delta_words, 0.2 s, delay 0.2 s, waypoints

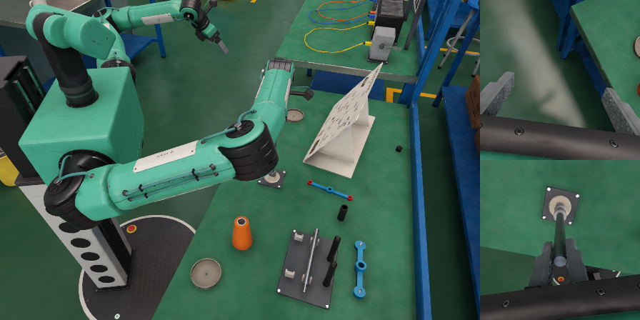R 100 682 813, 0 100 0, 6 0 -100, 15. L -111 630 1319, 41 86 31, 58 2 -81, 110. Base. Camera 921, -2 71 70, 100 2 0

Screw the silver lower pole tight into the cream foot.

R left 1 cw 42 close 15 L right 0 B500500501
